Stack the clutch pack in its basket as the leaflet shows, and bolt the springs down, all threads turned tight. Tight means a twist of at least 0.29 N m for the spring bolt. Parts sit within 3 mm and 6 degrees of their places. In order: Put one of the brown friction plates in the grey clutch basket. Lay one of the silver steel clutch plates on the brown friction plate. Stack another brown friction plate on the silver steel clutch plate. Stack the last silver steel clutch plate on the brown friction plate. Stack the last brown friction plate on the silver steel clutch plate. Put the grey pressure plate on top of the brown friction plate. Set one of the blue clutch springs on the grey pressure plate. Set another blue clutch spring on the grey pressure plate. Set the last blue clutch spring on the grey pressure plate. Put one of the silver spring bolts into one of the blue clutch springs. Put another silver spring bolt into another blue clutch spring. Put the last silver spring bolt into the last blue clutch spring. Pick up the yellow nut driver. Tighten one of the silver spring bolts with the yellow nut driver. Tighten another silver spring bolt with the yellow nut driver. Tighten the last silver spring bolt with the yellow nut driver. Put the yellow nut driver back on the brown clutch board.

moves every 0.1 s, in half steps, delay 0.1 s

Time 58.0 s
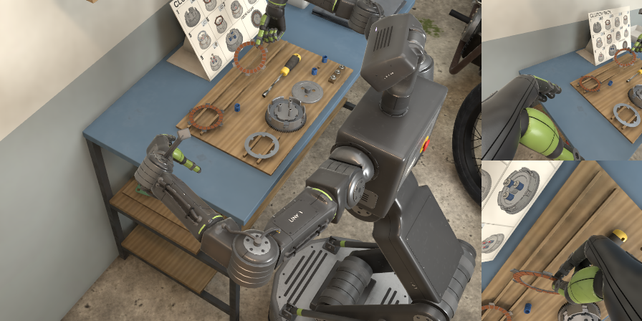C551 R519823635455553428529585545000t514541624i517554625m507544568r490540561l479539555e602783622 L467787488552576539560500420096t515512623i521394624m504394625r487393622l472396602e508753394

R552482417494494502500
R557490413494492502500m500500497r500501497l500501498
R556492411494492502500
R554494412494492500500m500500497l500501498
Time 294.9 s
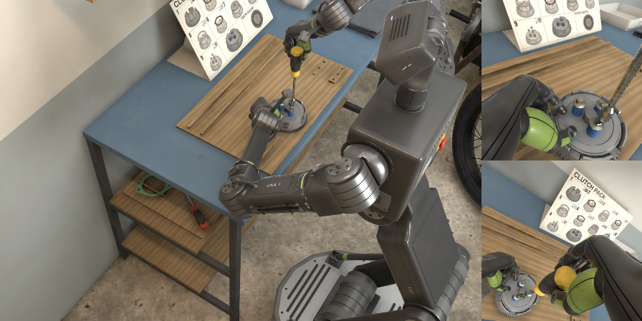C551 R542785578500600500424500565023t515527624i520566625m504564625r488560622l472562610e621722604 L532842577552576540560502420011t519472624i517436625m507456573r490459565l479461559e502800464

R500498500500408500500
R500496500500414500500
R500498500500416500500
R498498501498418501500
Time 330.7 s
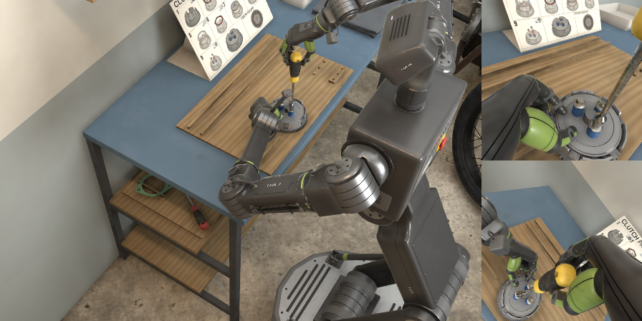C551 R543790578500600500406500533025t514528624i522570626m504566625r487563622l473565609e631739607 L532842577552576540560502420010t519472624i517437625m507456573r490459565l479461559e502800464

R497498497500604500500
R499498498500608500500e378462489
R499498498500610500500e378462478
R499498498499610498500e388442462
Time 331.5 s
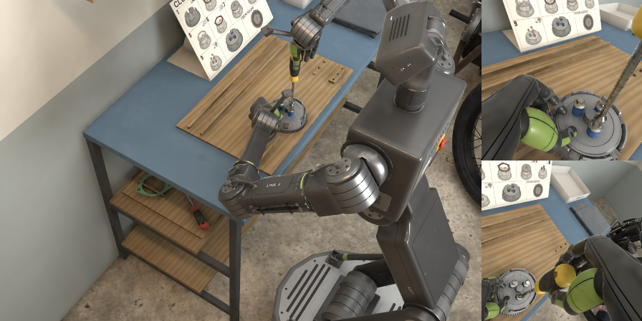C551 R542789578499600500535500594026t514527624i522570626m504565625r487562622l473563609e590720596 L532842577552576540560502420010t519472624i517437625m507456573r490459565l479461559e502800464

R501498497499442498500t500496500i500505500m500505500r500506500l500506500e531496510
R504498499502398499500t501489500i500511500m500513500r500512500l500513500
R504498499502390499500t501491500i500506500m500510500l500513500
R502498499499390498500i499502500r500510500l500511500e600520533
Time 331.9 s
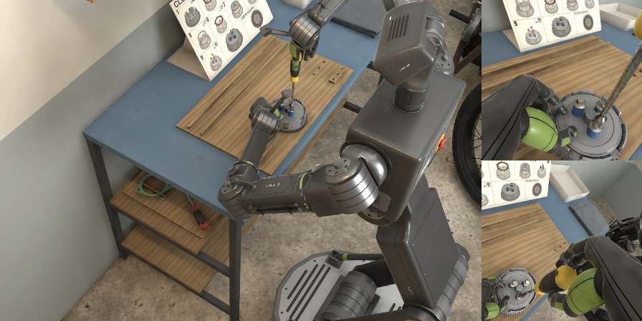C551 R543789578500600501495499600043t514519624i522579626m504575625r487571622l472573610e601720601 L532842577552576540560502420010t519472624i517437625m507456573r490459565l479461559e502800464

R499498498500390500500
R499498498502392499500
R502498499502396499500e615552515
R502498499500404500500
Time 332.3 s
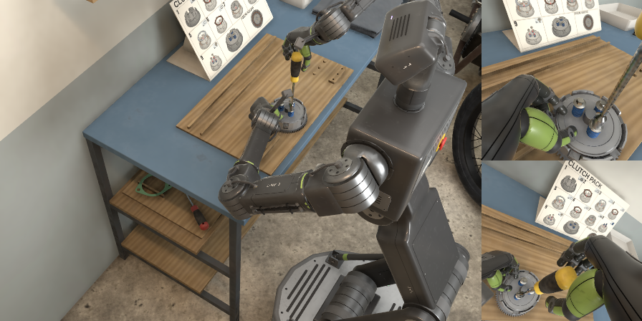C551 R542789578501600501424500565048t515515624i521579626m504578625r487578622l472581610e625729606 L532842577552576540560502420010t519472624i517437625m507456573r490459565l479461559e502800464

R499498498498410501500
R497498499498414501500
R497498499500418500500
R500498500500420500500e515512499
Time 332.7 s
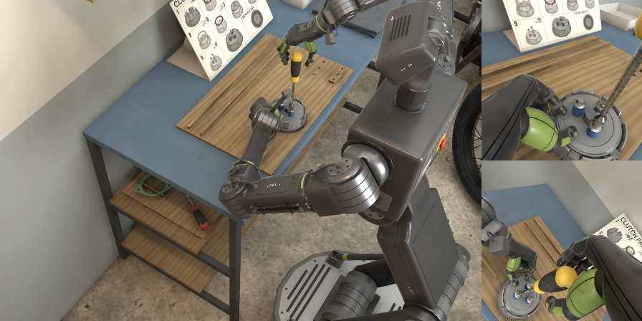C551 R543789578500600501400500504048t515515624i521579626m504578625r487578622l472581610e637737606 L532842577552576540560502420010t519472624i517437625m507456573r490459565l479461559e502800464

R500498500500422500500e497516503
R498498501500418500500e480528509
R499500498499416498500e464536512
R499500498499408498500
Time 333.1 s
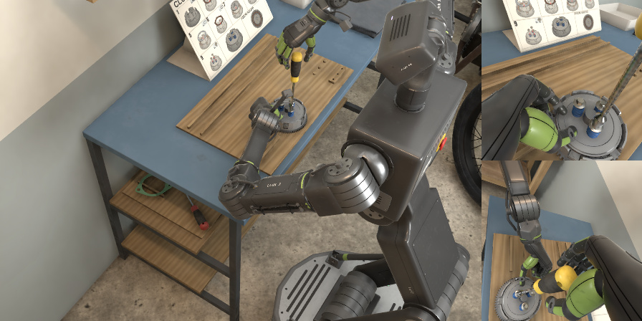C551 R543789578500600501415501447048t515515624i521579626m504578625r487578622l472581610e633742607 L532842577552576540560502420010t519472624i517437625m507456573r490459565l479461559e502800464

R499500498500400500500t500503500i500497499m500498500r500497500l500499500
R499498498501454502500t500513500i500487499m500488500r500487500l500489500
R499498498500542500500i500488500
R504496499500588500500t500511500i500489500m500488500r500488500l500490500
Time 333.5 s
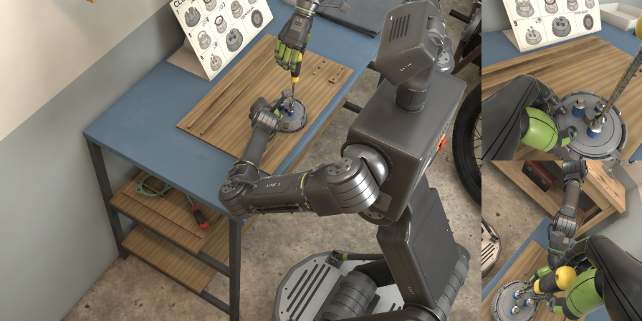C551 R542790578500600501445501417033t515523624i521571625m504571625r487571622l472575610e629743608 L532842577552576540560501420011t519472624i517438624m507456573r490459565l479461559e502800464

R503496497499592503500t501501500i500500499m500502500r500498500
R501498496499588503500t503507498i500497499m501503500
R497498497501586502500t503514496i500494498m501501499e523488494
R497498497500582500500t503514496i499492498
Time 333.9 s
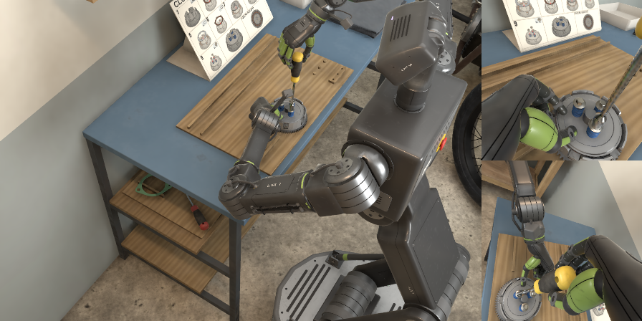C551 R543790578500600501405500470028t514526624i521570625m504569625r487566622l472568610e638743607 L532842577552576540560502420010t519472624i517437625m507456573r490459565l479461559e502800464

R499496496498582501500t502514496i499488497m500495499r500497499l500497499
R499496498499588503500i499486497
R499496498501590502500
R499498498500596500500
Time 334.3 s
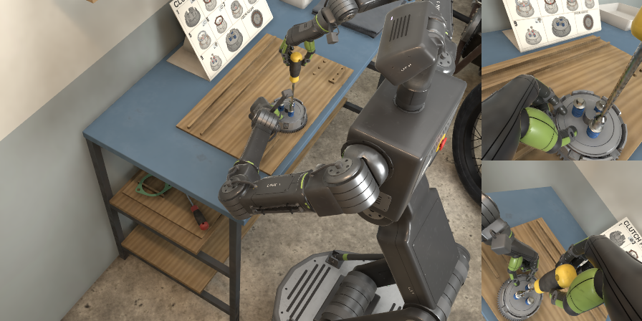C551 R543790578500600500405500532025t514527624i521570625m504566625r487563621l472565609e631739607 L532842577552576540560502420010t519472624i517437625m507456573r490459565l479461559e502800464

R497498499500602500500t503514496
R497498497500606500500
R499498498500610500500e375468481
R501498497499612498500e387444467
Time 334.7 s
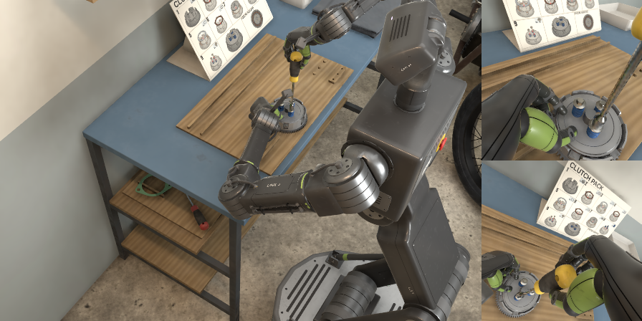C551 R542790578499600500453500588025t514527624i521570626m504565625r487563621l472565609e608733606 L532842577552576540560501420010t519472624i517437625m507456573r490459565l479461559e502800464

R501498497499612498500t503512497i499490497e400418448
R501498497499612498500t501505499i500496499m500499500e417408436
R502498499499608498500t500499500i500501500m500501500r500501500l500501500e434422436
R502496499499576498500t500497500i500503500m500503500r500503500l500503500e458456457
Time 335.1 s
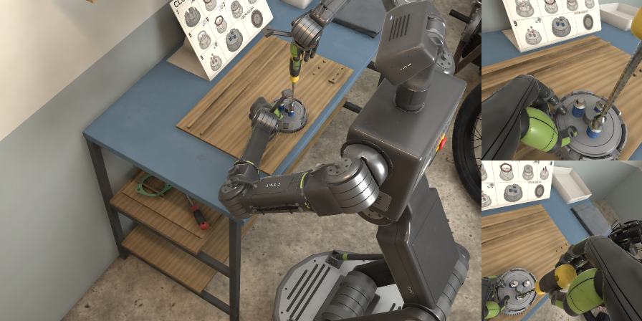C551 R542790578499600500533500594026t514526624i521570625m504566625r487563621l472565609e590716594 L532842577552576540560502420010t519472624i517437625m507456573r490459565l479461559e502800464

R499496498500532500500t500496500i500505500m500505500r500505500l500505500
R502498499t501490500i500509500m500511500r500514500l500514500
Ri500506500r500511500
Ri500503500r500509500
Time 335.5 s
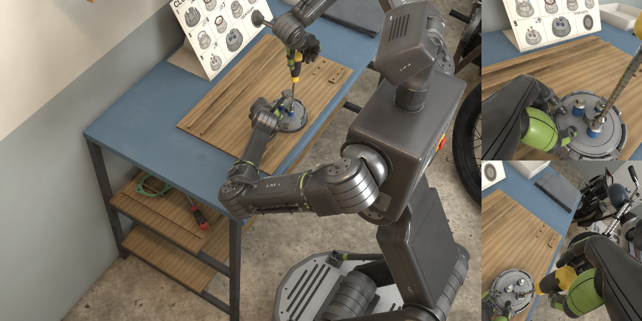C551 R542789578499600501555500584042t514519624i521578626m504574625r487573621l472575609e588714592 L532842577552576540560502420010t519472624i517437625m507456573r490459565l479461559e502800464

Rl500503500
R499500498500486500500t501500501i500498500r500501500l501500500
R499500498499448498500m500500501
R502498499499416498500l500499500
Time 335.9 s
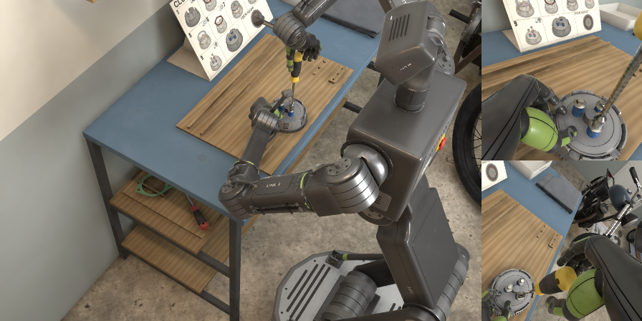C551 R542790578499600500547500588047t515515624i521578626m504578625r487578621l473580609e590714593 L532842577552576540560502420010t519472624i517437625m507456573r490459565l479461559e502800464

R504498499502406499500t500501500e561498524
R501498497502406499500
R501498497500406500500
R501498497500404500500e600528533
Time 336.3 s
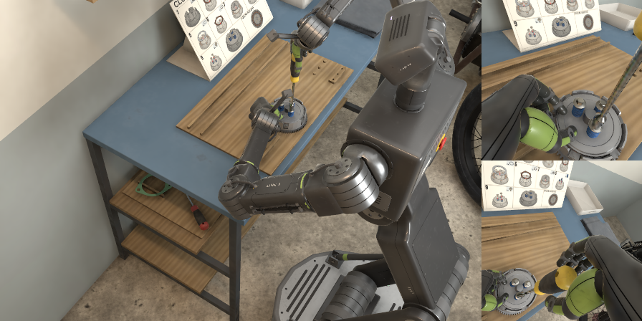C551 R542790578500600500479500598046t515516625i521577626m504578626r487578621l472580609e605716599 L532842577552576540560502420010t519472624i517437625m507456573r490459565l479461559e502800464

R501498497500404500500
R501498497500406500500
R502498499500404500500e602570520
R500498500500406500500
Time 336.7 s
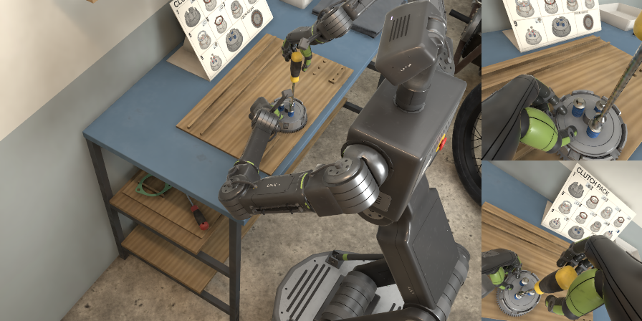C551 R543790577500600500420500560046t515516625i521577626m504578626r487578621l472579609e628726605 L532842577552576540560502420010t519472624i517437625m507456573r490459565l479461559e502800464

R500500500500414500500
R499498498500418500500t500503500i500497500m500497500r500497500l500497500
R499498498500422500500t500505499m500498499
R497498499500424500500t500502500m500497500
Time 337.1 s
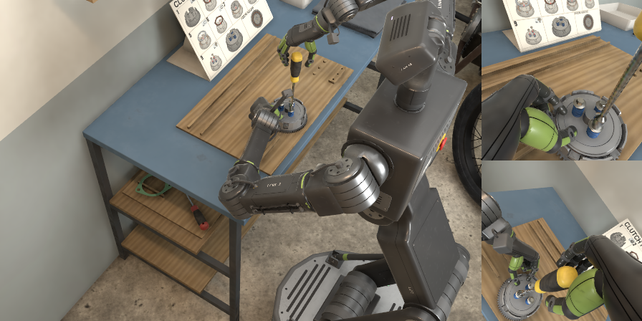C551 R543789577500600501400500499043t515518625i521576626m504576626r487577621l472578609e638735605 L532842577552576540560502420010t519472624i517437625m507456573r490459565l479461559e502800464

R499498498500438500500m500499500e496526506
R499498498500466500500
hold
hold
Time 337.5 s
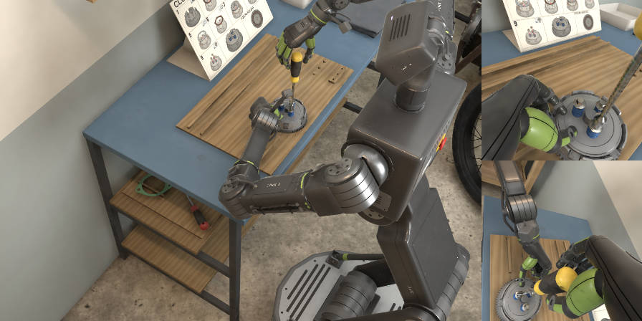C551 R543790577500600501407500464040t515519624i521574626m504575625r487575621l472577609e637738606 L532842577552576540560501420010t519472624i517437625m507456573r490459565l479461559e502800464

hold
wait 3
Rt500505500i500495500m500495500r500495500l500494500
hold
Rt500505500i500494500m500495500r500495500l500494500
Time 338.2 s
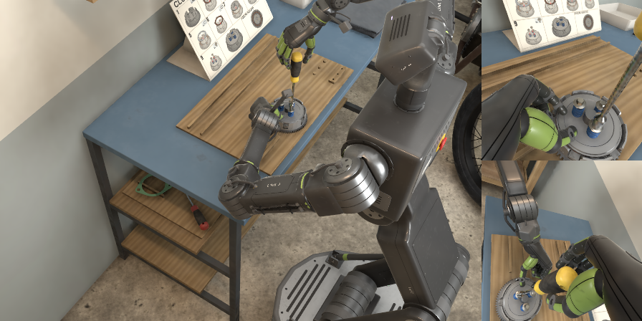C551 R543790577500600501407500464033t515522625i521570626m504571625r487572621l472572609e637738606 L532842577552576540560502420010t519472624i517437625m507456573r490459565l479461559e502800464

Rt500505500i500494500m500495500r500496500l500495500
Rt500504500i500494500m500495500r500496500l500495500
Rt500502500i500497500m500495500r500496500l501495500
Rt500499500i500500499m500495500r500496500l501495500
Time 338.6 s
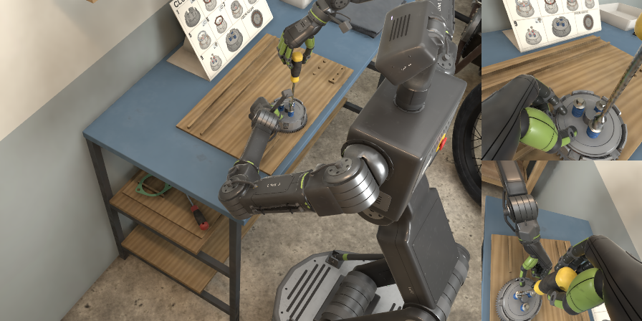C551 R543789577500600501407500464026t515525625i521566626m504565626r487567621l472566609e637738606 L532842577552576540560502420010t519472624i517437625m507456573r490459565l479461559e502800464

Rm500497500r500496500l500495500
Rt501514497i499492498m500498499r500493500
Rt502528491i499486496m500496497
Rt502527491i499486496m500495497
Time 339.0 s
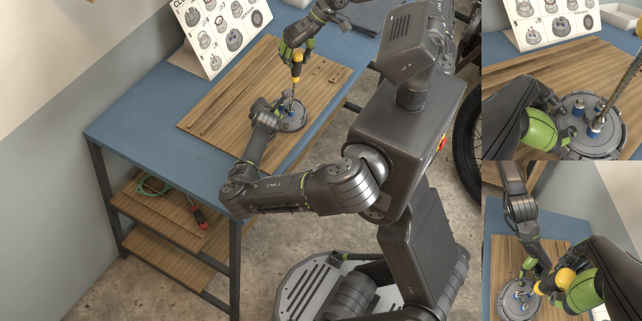C551 R543789577500600501407500464024t515526625i521565625m504564626r487561621l472561609e637738606 L532842577552576540560502420010t519472624i517437625m507456573r490459565l479461559e502800464

Rt502525492i500485496m500493497
R499498498500514500500i500484495m500492497
R499498498500546500500i499483495
R501498497500570500500t503525491m501491497
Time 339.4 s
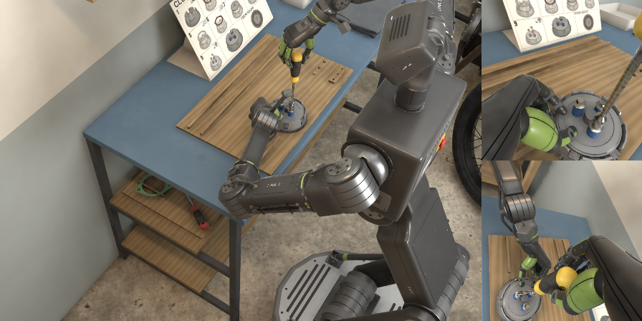C551 R542790577500600500402500479023t514527624i522565625m504565625r487558621l472561609e638738606 L532842577552576540560501420010t519472624i517437625m507456573r490459565l479461559e502800464

R499498498501580502500t504527490i499483494
R497498499501584502500t505530488i499481493m501490496
R497498499498586501500t505532487i499480493m500489496
R497498499498592501500
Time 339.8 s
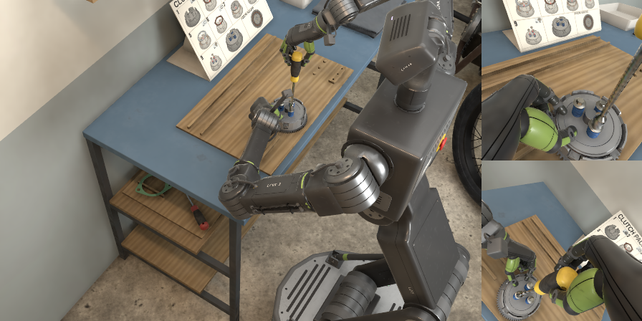C551 R542790578500600500408500539022t514528624i521565625m504565626r487558621l472561609e631734606 L532842577552576540560502420010t519472624i517437625m507456573r490459565l479461559e502800464

R499498496500598500500
R499498496500604500500i499479493e382448483
R497498499500606500500
R499498498500574500500
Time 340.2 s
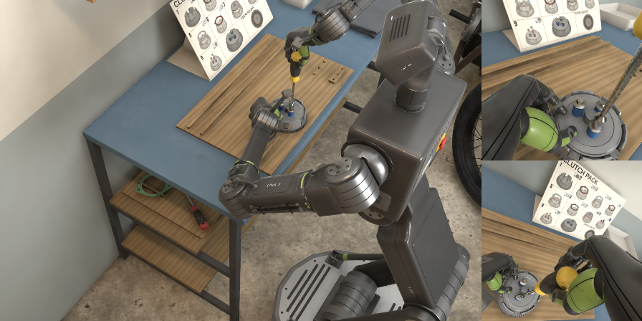C551 R542790578499600500460499591022t514528624i521566626m504566626r487558621l472561609e609725604 L532842577552576540560502420010t519472624i517437625m507456573r490459565l479461559e502800464

R501498496500530500500
R504498499499508498500
R502498499
hold
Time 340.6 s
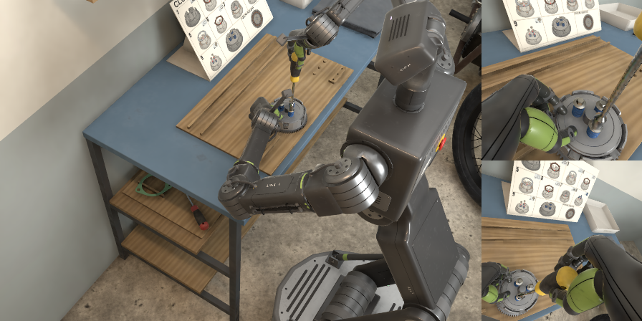C551 R542790578499600500473499596022t514528624i521566626m504566626r487558621l472561609e604724603 L532842577552576540560502420010t519472624i517437625m507456573r490459565l479461559e502800464

hold
hold
R501498497500528500500
R502498499500556500500e449488481
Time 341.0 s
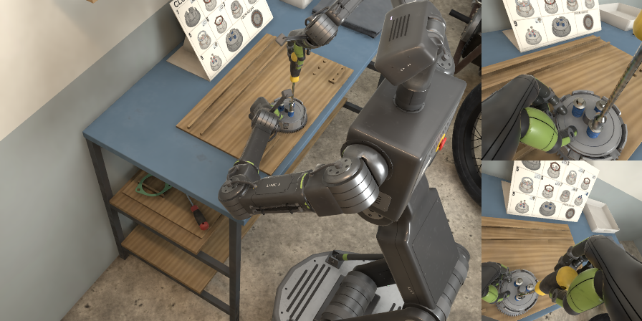C551 R542790578500600500475499597022t514528624i521566626m504566626r487558621l472561609e604724603 L532842577552576540560502420010t519472624i517437625m507456573r490459565l479461559e502800464

R499500498500566500500e447474474
R499498498500562500500e454470471
R499498498500540500500t506531488i499478492m501488495
hold
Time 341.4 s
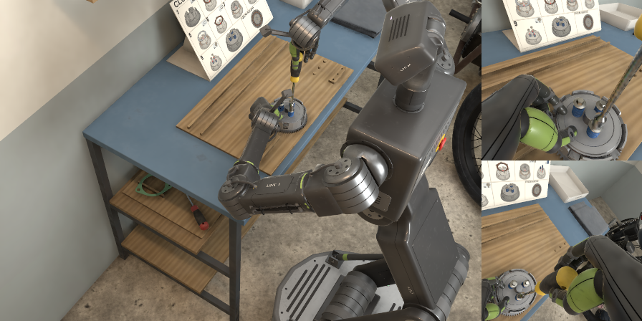C551 R542789578500600501520499598022t514528624i521566626m504566626r487558621l472561609e594719598 L532842577552576540560502420010t519472624i517437625m507456573r490459565l479461559e502800464

hold
Rt505528490i498480493m500490496
Rt504522493i498483494m500492496
hold
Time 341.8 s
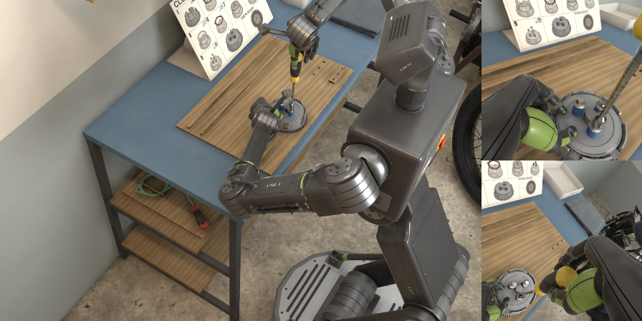C551 R542790578500600501522499597023t515528624i520566626m504565625r487558621l472561609e593719597 L532842577552576540560502420010t519472624i517437625m507456573r490459565l479461559e502800464

Rm500492497
Ri500484495
R502498499500522500500e488482485
R502500499498558501500e470466468
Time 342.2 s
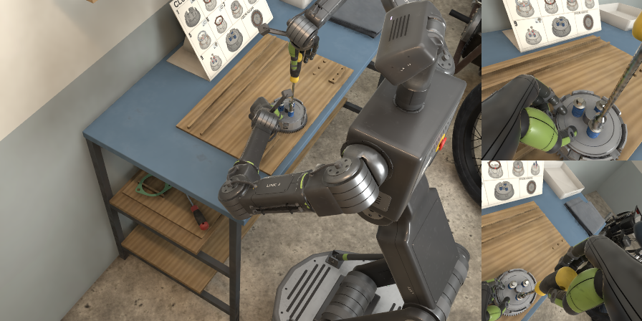C551 R542790578500600501528499596023t516527624i521565626m503565625r487558621l472561609e592717596 L532842577552576540560502420010t519472624i517437625m507456573r490459565l479461559e502800464

R499500498500564500500e467466465
R499498498500534500500t503524492i499483494
Rt503526491i499482494m501492497
R503498501500500500500
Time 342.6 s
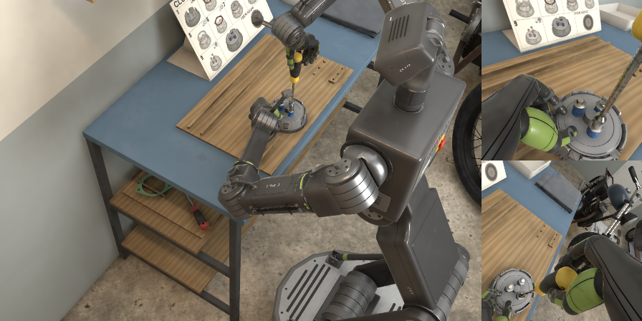C551 R542790578500600500555500584023t515527624i521565626m503565625r487558621l472561609e588713591 L532842577552576540560502420010t519472624i517437625m507456573r490459565l479461559e502800464

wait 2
Rt502513497i500491498m500496499
Rt500499500i500499500m499500500
Rt500498500i500502500m500502500r500502500l500502500
Rt500496500i500504500m500504500r500505500l500505500
